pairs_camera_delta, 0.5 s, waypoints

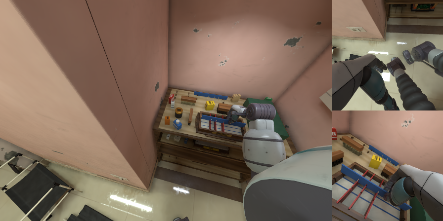R 421 68 781, -4 67 75, 23 -72 66, 0, tips 21 49 153, 33 68 154, 9 68 154. L -126 646 501, 32 95 0, 25 -8 -96, 119, tips 21 14 152, 30 -130 154, 6 -130 154. Base. Camera 1477, 0 -66 -75

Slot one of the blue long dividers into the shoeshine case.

R: position x=-1 y=+1 z=+3 rotation rx=-0.7 ry=+0.9 rz=-0.8 thumb thumb_x=+3 thumb_y=+24 thumb_z=-9 index index_x=-2 index_y=-11 index_z=-4 middle middle_x=-1 middle_y=-10 middle_z=-6 | L: position x=+0 y=+0 z=+0 rotation rx=+0.0 ry=+0.2 rz=-0.1 | base forward=+0 left=+0 turn_left=+0.0
